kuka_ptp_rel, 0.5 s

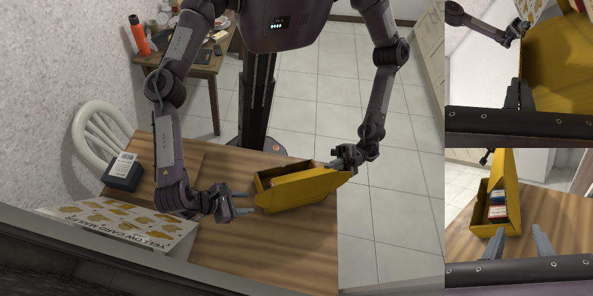R joints 58 37 -67 40 -80 37 -10, 548 -215 179, -4 82 -57, 100 5 0, 43. L joints 20 38 -59 67 0 66 -97, 487 81 188, 30 -92 27, 72 3 -69, 2. Torso joints 908. Base. Camera 804 -309 906, -55 6 -83, 18 98 -5

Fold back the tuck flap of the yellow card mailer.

R: PTP_REL {A1 0.76, A2 -0.82, A3 -1.09, A4 -1.71, A5 -0.30, A6 0.73, A7 -0.70}
L: PTP_REL {A1 -7.31, A2 7.00, A3 10.41, A4 16.59, A5 -9.42, A6 -19.32, A7 25.82}
L: GRIP(0.3)
